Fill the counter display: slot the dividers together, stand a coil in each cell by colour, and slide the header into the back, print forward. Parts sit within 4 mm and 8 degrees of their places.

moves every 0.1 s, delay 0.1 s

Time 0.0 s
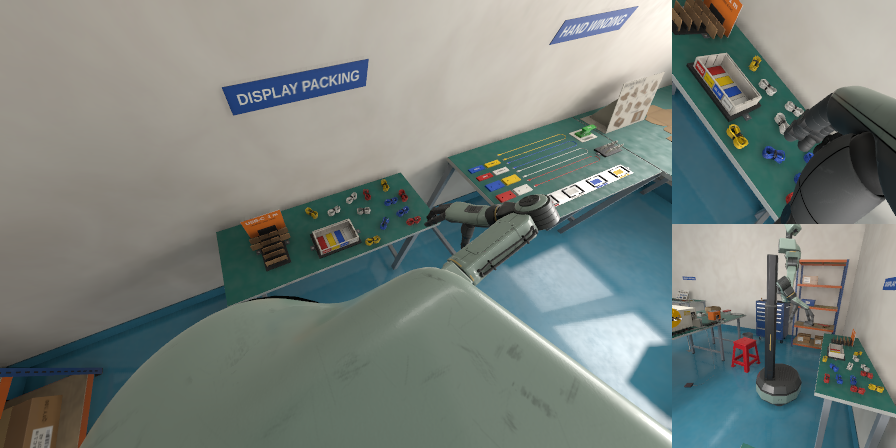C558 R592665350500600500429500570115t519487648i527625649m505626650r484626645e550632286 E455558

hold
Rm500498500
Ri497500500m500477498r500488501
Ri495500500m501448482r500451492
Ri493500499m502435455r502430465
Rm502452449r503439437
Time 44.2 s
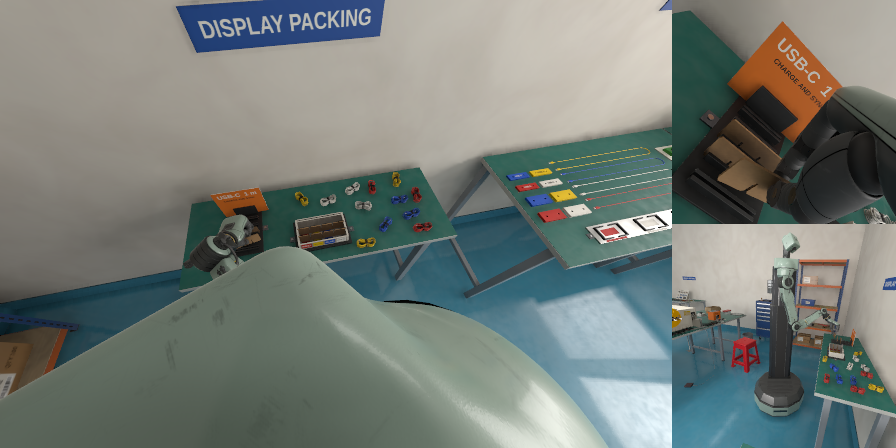C559 R419676347510598515468489594000t519548648i522563650m508553577r487550569e488659262 E556559

R538489509496474498500m500501498r500502499
R540492509496475498500
R540494510497476500500
R539497511498478501500
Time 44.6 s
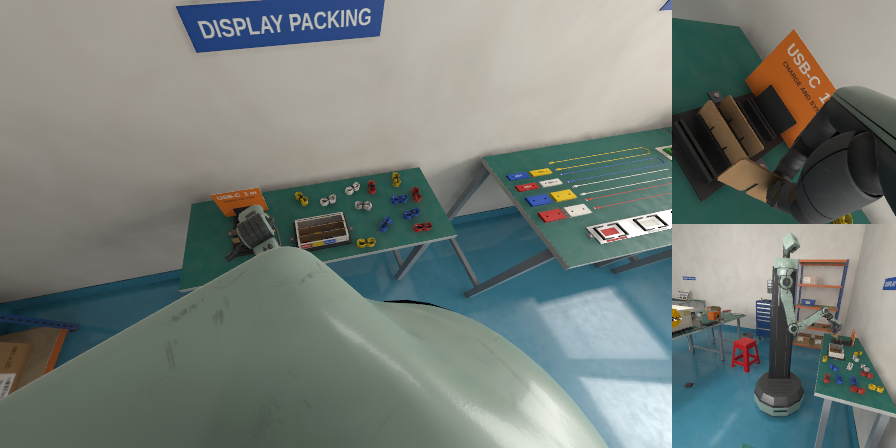C559 R436671351507599513434495575000t519548648i522563650m508554576r487552568e497660263 E556559

R538499511499478501500
R538501511500478502500
R539502511501477503500
R539504512501476504500
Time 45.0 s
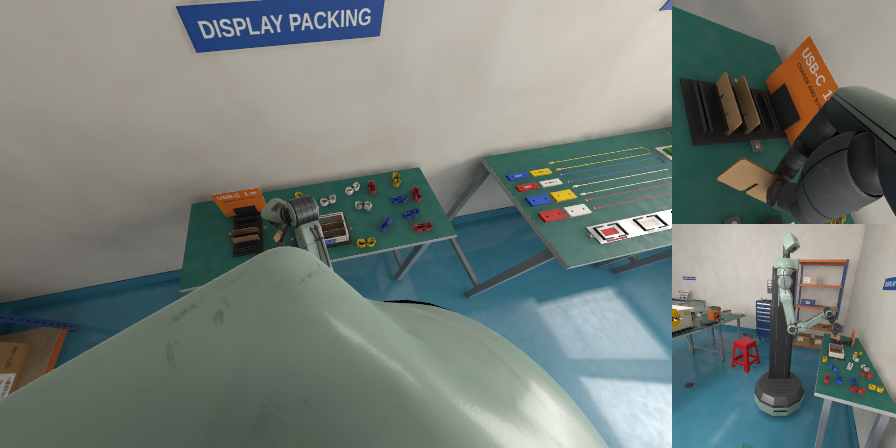C559 R453671356499599513413493549000t519548648i522563650m508554575r487552568e503659268 E556559

R539507513501473504500
R537509512502472503500
R527510510502475502500
R516510506501480501500
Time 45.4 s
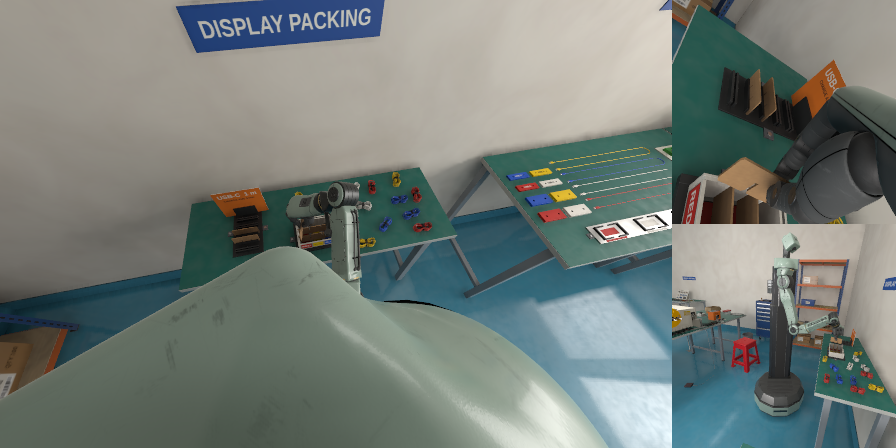C559 R469674361487598514402486510000t519548648i522563650m508554575r487552568e508656279 E556559

R507508503500489500500
R502505501
hold
hold
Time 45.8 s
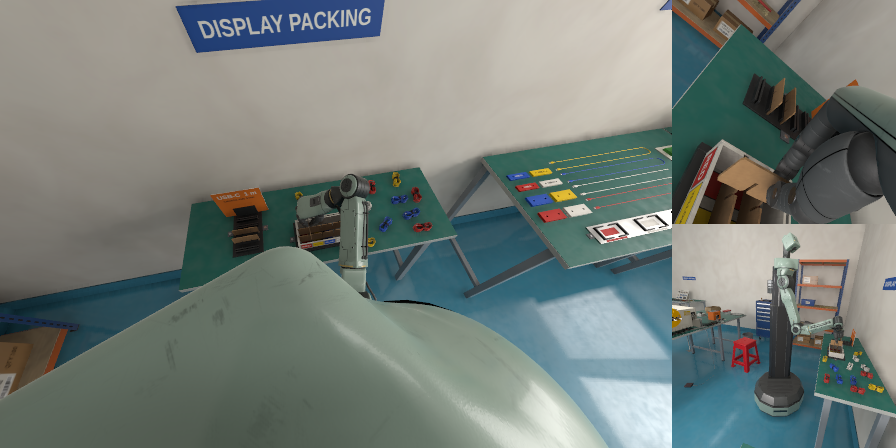C559 R472677363484598512401485496000t519548648i522563650m508554575r487552568e509655282 E556559

hold
R500503499501501500500
R501506498502502501500
R501506498
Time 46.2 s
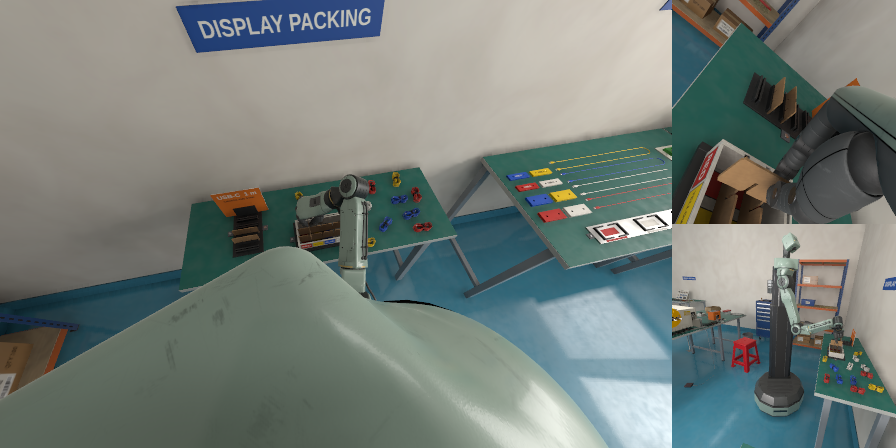C559 R472678362485598513401485496000t519548648i522563650m508554575r487552568e509656280 E556559

R500505499501501500500
R500507500
R500509501
R500513500
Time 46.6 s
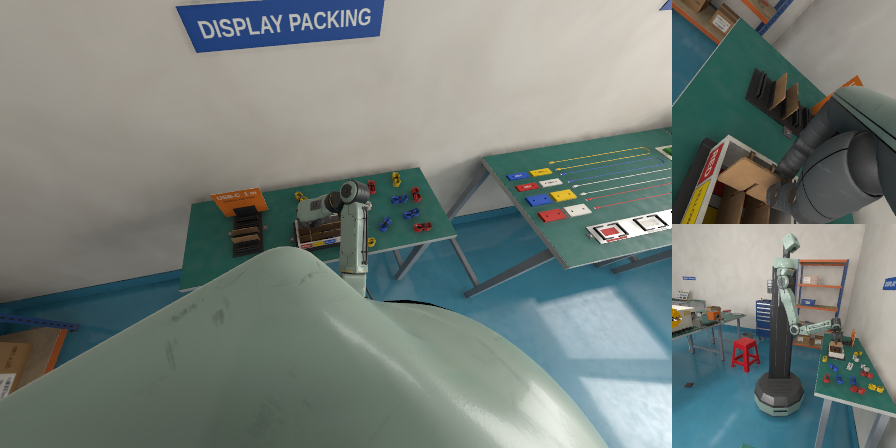C559 R472681362484598515401485498000t519548648i522563650m508554575r487552568e509656278 E556559

R500516499
R500517500
R500515500
R500511500
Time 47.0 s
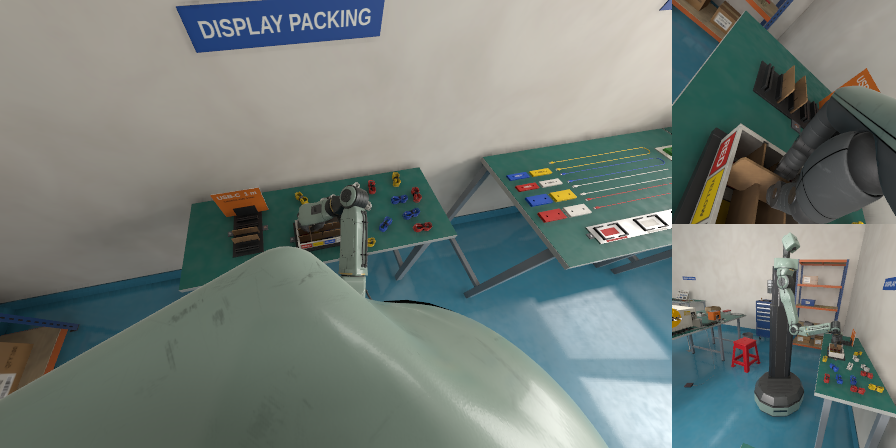C559 R472688362484598515401485498000t519548648i522563650m508554575r487552568e509657276 E556559

R500508500
R500504499
hold
R500500500
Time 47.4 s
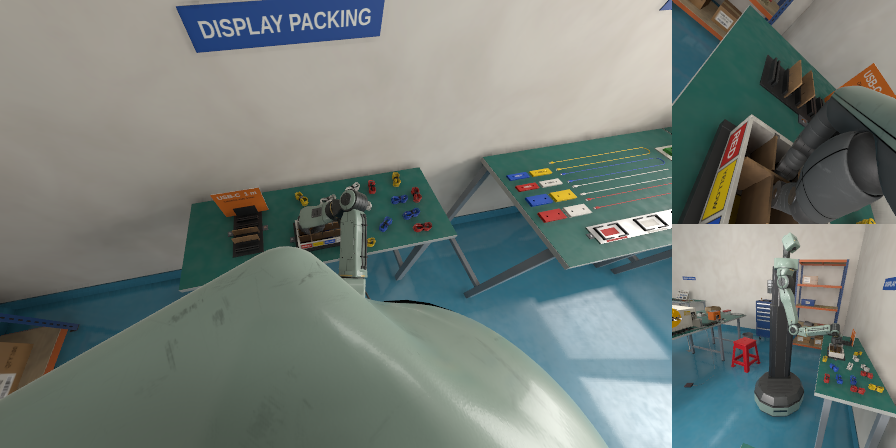C559 R472691362484598515401485498000t519548648i522563650m508554575r487552568e509657276 E556559

hold
Rt503513496i502487495
Rt501504499i501495499
Rt500499500i500501500
hold
Ri500501499
Rt500499500
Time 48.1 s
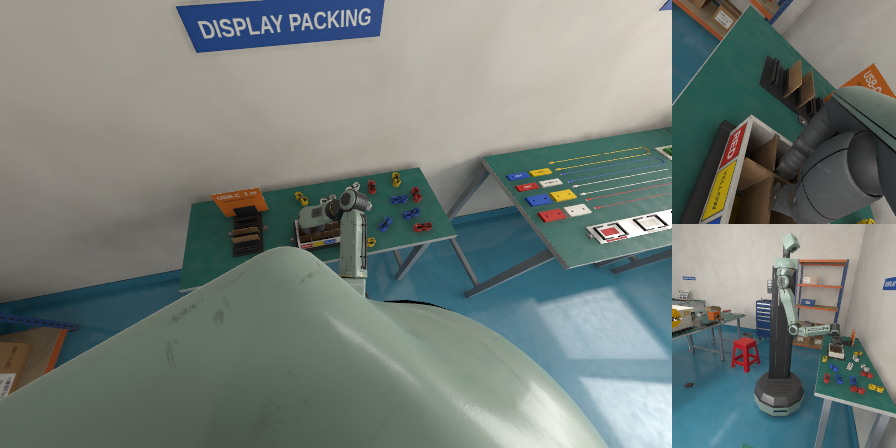C559 R472691362484598515401485498000t519546648i522565650m508554575r487552568e509657276 E556559

Rt500497500i499503500
Rt501493500i499508500m500499503r500499503
Rt501493500i499508500m500499505r500499506
Ri499505500m500499510r500499506
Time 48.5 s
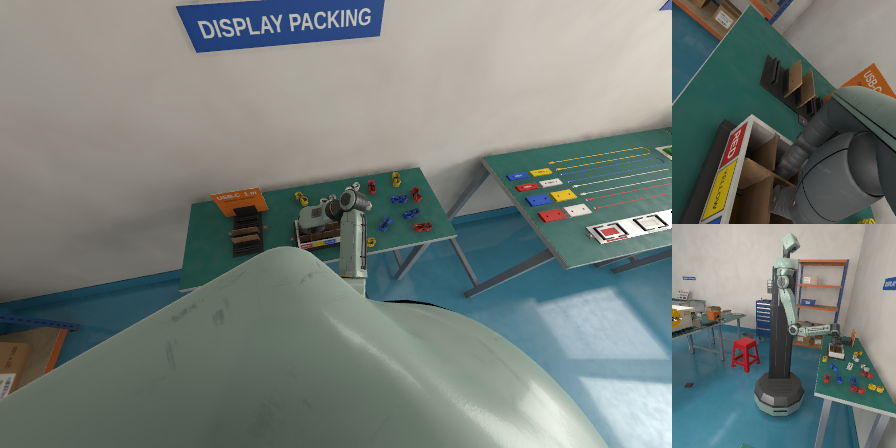C559 R472691362484598515401485498000t519542648i522569650m508553577r487551569e509657276 E556559

R500499500t501496500m500501506r500499506
R500493500m500500503r500498505
R500485500t500497501m500500503r500498505
R500479500t500500501m500500503
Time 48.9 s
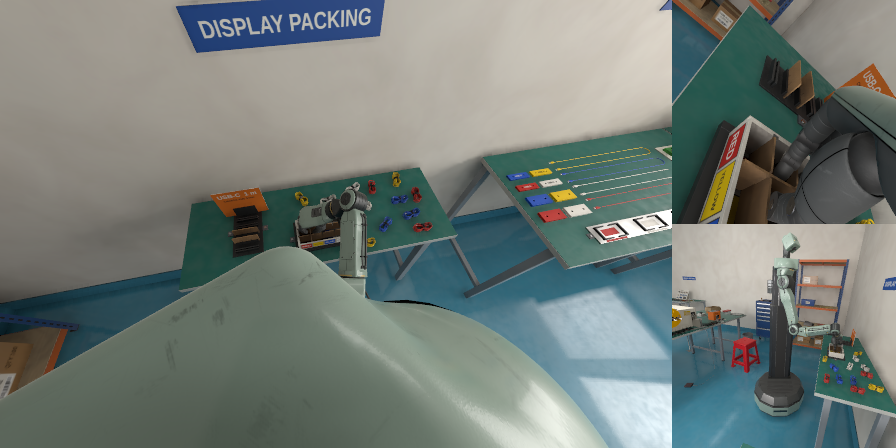C559 R472689362484598515401485498006t520537648i521573650m508553584r487549577e509657277 E556559

R499475499500501500500t500502500
R490473493499509500500t500503500m500500503
R479475487497518499500
R471483484495524497500
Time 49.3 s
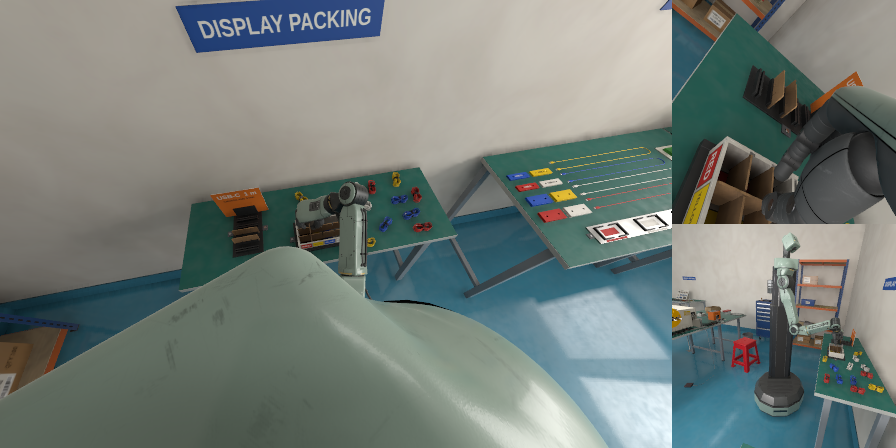C559 R469678360486598515401485508005t520539649i521573650m508553588r487548579e507658273 E556559

R466492484493527496500
R462496488493527496500
R460494492495526496500
R459493494497525496500
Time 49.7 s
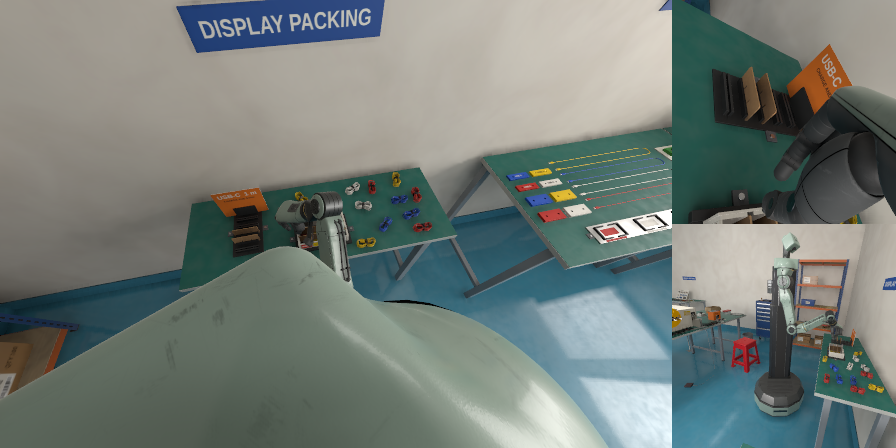C559 R454674354498600508412494547004t520539649i521573650m508553589r487548579e502659266 E556559

R459495496500524496500
R460498498503523496500
R461500499505523496500
R460500501507523497500
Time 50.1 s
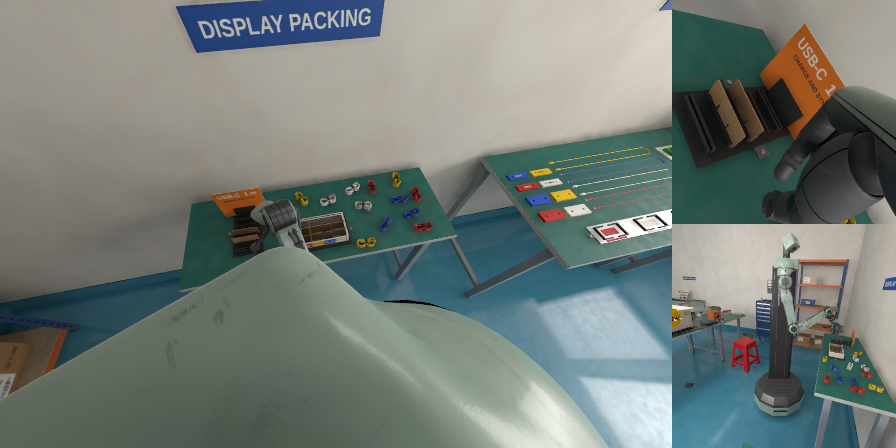C559 R436672353508599508435499576004t520539649i521573650m508553589r487548579e493659266 E556559

R459499502509524498500
R459501502509525498500
R460506503509526498500
R463510503508525499500
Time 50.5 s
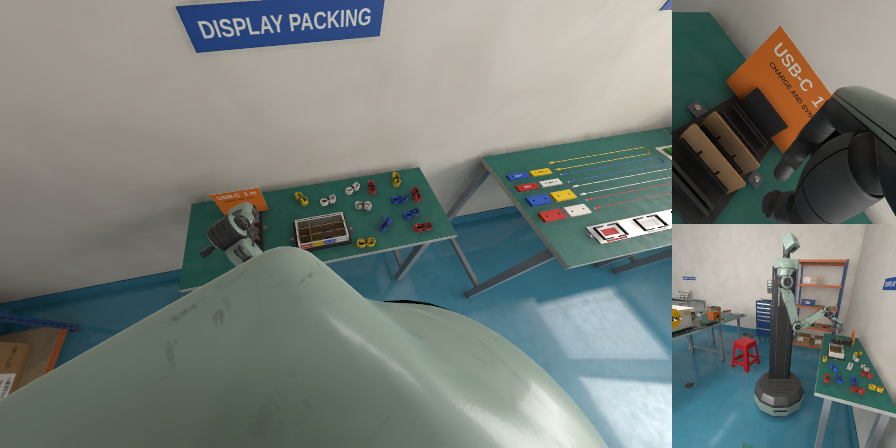C559 R418672354516597516468490594004t520539649i521573650m508553589r487548579e479655267 E556559

R474517503505520500500
R486521503503514500500
R495515502
R499505501500501500500
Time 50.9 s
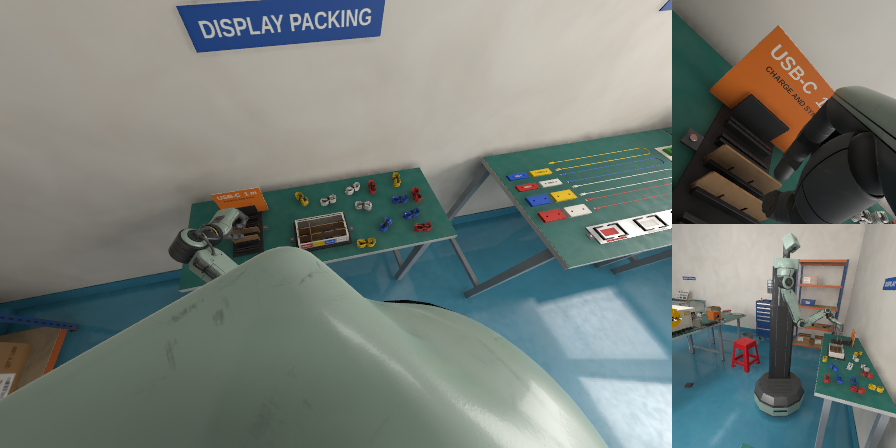C559 R409680355522596517494484598004t520539649i521573650m508553589r487548579e471652269 E556559

hold
R501499500500500500500
R501501500
R500509500
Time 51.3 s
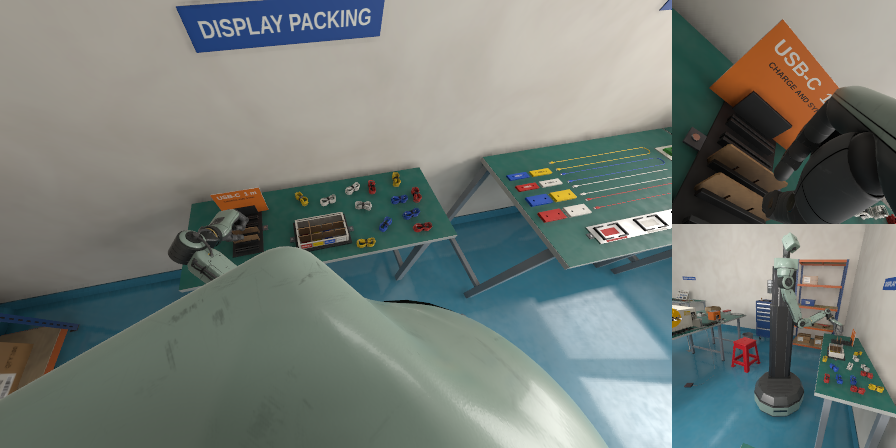C559 R409680355522596517494484598004t520539649i521573650m508553589r487548579e471652269 E556559

R500518500
R500520500
R500519500t500502500i500499500
R501513500t500505500i501495500
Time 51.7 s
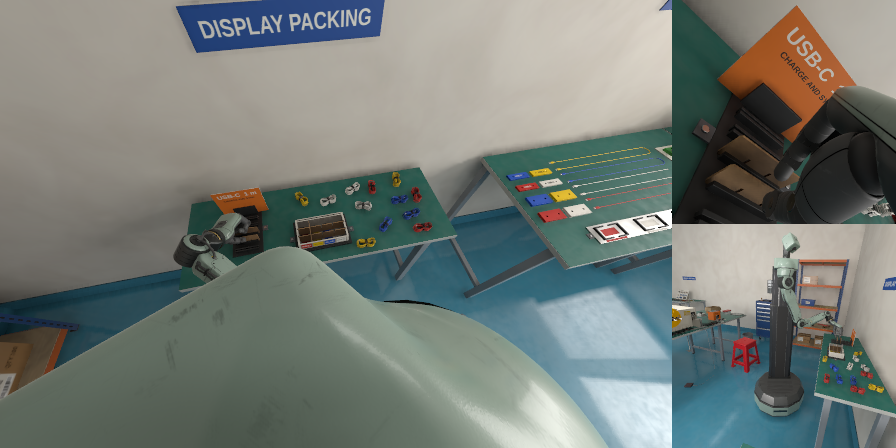C559 R408687355522596517494484598004t520539649i521573650m508553589r487548579e472652268 E556559

R501508499t500505500
Rt500505500i501495500
R500501500t499505500i500495500
Rt499505500i500495500
